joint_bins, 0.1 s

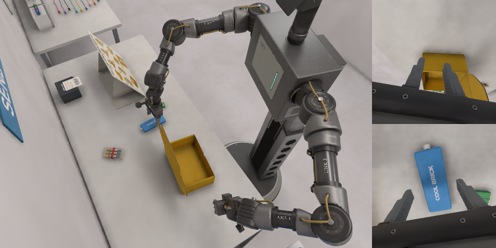R joints 82 16 -122 71 -48 -3 -51, 610 -177 56, 16 6 -99, 33 -94 0, 82. L joints 79 73 -107 109 -44 10 31, 412 376 141, 8 -49 -87, 100 -1 9, 35. Torso joints 900. Base. Camera 643 679 1289, -14 -53 -84, -97 25 0

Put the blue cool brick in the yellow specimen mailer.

123 125 127 119 131 129 126 189 128 128 128 128 128 128 128 81 128 128 128 128
